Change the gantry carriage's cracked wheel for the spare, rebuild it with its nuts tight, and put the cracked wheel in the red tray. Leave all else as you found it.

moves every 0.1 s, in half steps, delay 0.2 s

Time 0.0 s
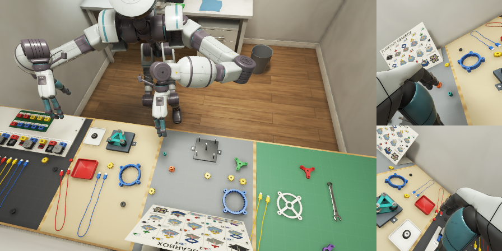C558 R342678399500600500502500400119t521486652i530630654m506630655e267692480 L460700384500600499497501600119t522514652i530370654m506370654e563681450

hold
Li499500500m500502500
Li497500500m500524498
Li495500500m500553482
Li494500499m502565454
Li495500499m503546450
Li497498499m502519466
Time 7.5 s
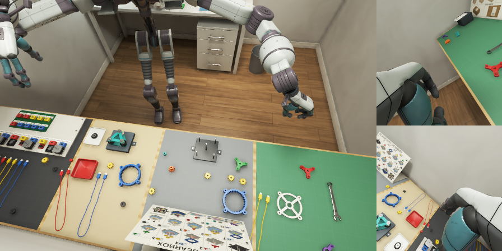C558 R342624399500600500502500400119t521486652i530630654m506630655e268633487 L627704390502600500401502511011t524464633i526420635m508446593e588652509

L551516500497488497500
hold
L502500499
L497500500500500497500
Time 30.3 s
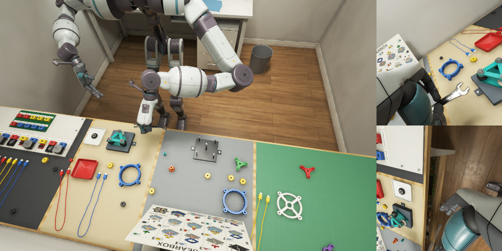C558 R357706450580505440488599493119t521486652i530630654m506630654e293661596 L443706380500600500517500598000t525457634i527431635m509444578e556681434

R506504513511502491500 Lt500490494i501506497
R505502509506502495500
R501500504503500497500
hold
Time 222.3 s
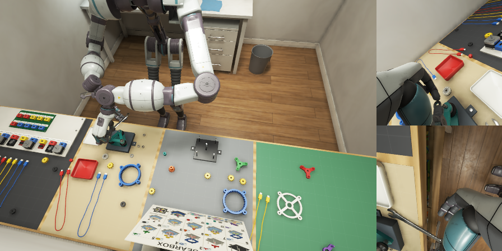C558 R385742424579506439495600503084t521506653i530610654m506610655e322714569 L387719373501600500537499593004t524461633i527427635m509445579e514664404

hold
hold
L500504500
L500508500
L500510500
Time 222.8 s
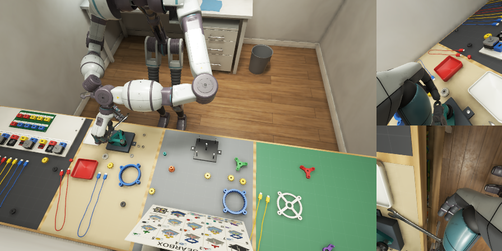C558 R385742424579506439495600503084t521506653i530610654m506610655e322714569 L386719373500600500537500593004t524461633i527427635m509445579e512666404

L500512500
L500512500
L500512500
L500512500
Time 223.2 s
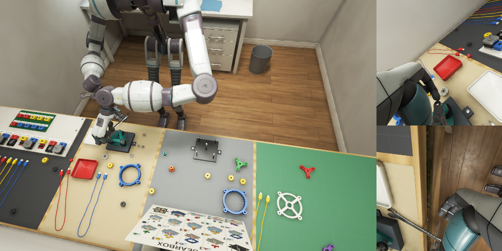C558 R385742424579506439495600503084t521506653i530610654m506610655e322714569 L386721373500600500537500593004t524461633i527427635m509445579e512667405

L498514501
L498512501
L500510500
hold
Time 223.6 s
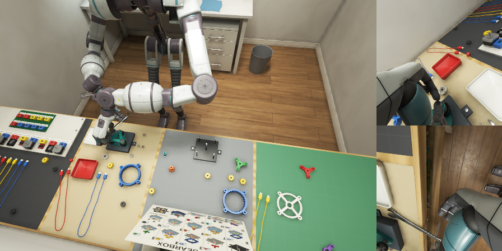C558 R385742424579506439495600503084t521506653i530610654m506610655e322714569 L386724373500600500537500593004t524461633i527427635m509445579e512668405

hold
L500500500500498500500
hold
hold
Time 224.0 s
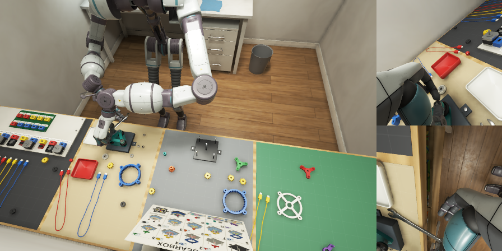C558 R385742424579506439495600503084t521506653i530610654m506610655e322714569 L386725373500600500537500593004t524461633i527427635m509445579e512669405

Lt501495498i501505498m500499499
L500498500t500499500i500501500m500499500
L500496500t500501500i500499500m500501500
L500492500m500501501
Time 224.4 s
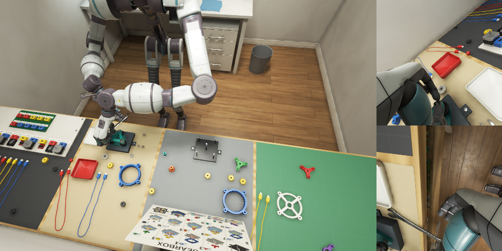C558 R385742424579506439495600503084t521506653i530610654m506610655e322714569 L386725373500600500536500593005t524461633i527427635m509444579e512669406

L500476500t500502500i500498500e501482492
L503460497500504500500t500504500i499494500m500501506
L515460490500514500500t500507501i499492500m500500507
L532476482502524499500t500507501i499492500m500500508
